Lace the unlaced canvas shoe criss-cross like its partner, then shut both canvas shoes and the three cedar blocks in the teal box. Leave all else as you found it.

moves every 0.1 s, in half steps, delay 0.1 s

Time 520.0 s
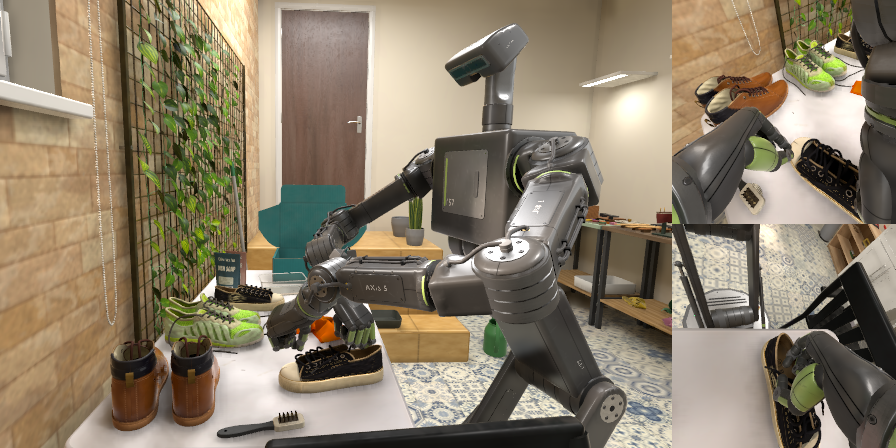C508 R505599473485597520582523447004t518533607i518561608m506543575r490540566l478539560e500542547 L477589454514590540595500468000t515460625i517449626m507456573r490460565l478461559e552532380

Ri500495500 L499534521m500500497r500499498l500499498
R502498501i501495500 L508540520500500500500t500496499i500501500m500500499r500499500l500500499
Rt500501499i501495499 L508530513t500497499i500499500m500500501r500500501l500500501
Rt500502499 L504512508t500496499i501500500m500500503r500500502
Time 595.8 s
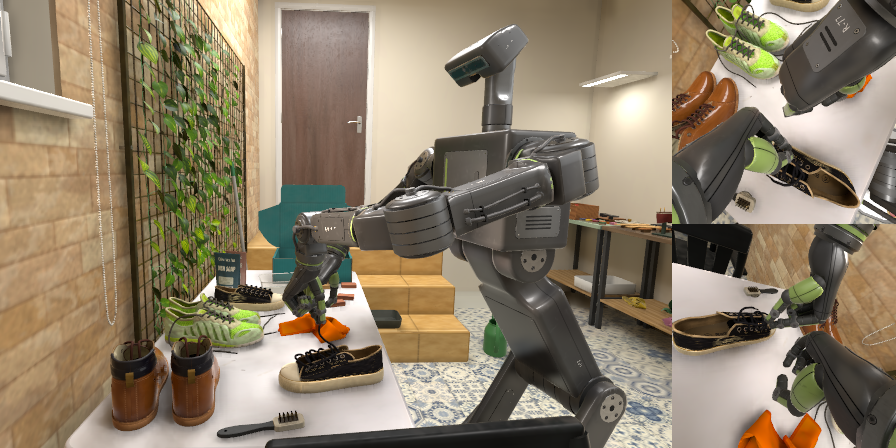C508 R488587500503600499434502425004t518533606i518562608m507543574r490541566l478539559e525544591 L488584477541591493577461449000t514461624i517449625m506456566r490459558l479459553e528519403

R470496513492480474500 L535498497499544527500e514494471
R486496497489476471500 L535498497500544525500e514492471
R505496480486472466500 L533498496502544526500t505484495i502513495m500499499r499499499l500499499e513492473
R515496467488470462500 L535498497502544526500e516498472
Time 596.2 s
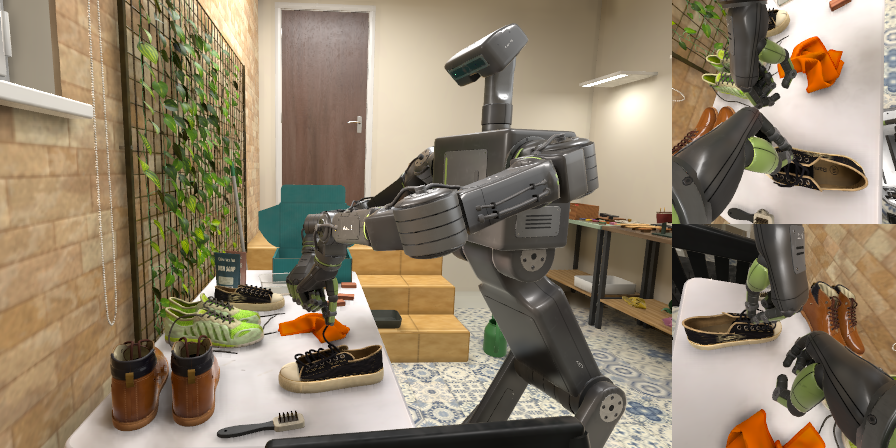C508 R483587501524597494448507415004t518533606i518562608m507543574r490541566l478539559e520538592 L494584476519597483563475426000t514461624i517449625m506456563r490459557l478459552e531518397

R519496462488470462500 L535498495499544527500
R520496465486468461500 L535500495500542525500
R520498465486468461500 L535500495500542525500t505483494i502511496r500499500
R519498462486472466500 L535500497500542525500
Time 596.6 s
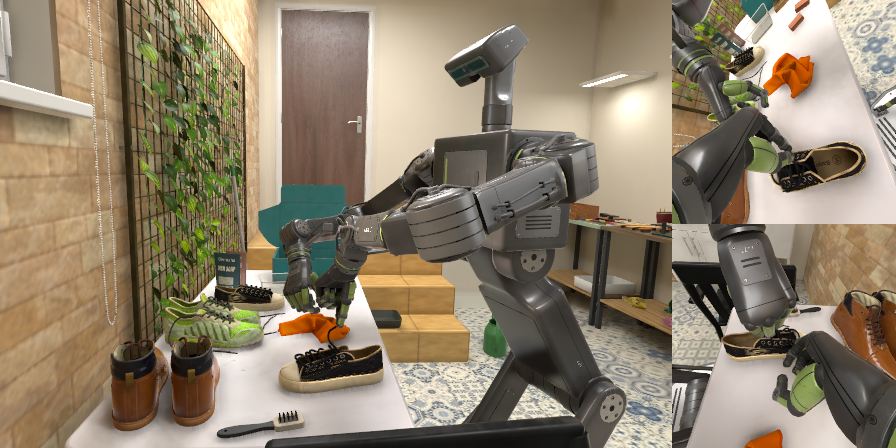C508 R488586493552585493472509404004t518533606i518562608m507543574r490541566l478539559e514542582 L501584475493598482539486409000t514462625i517450625m506455563r490458556l478458551e534517391

R520498460489474469500 L535500495500544525500
R520500460491478476500 L534500495502544526500
R521502458494484481500 L532502492502542526500
R519504458494488485500 L527500494500532519500
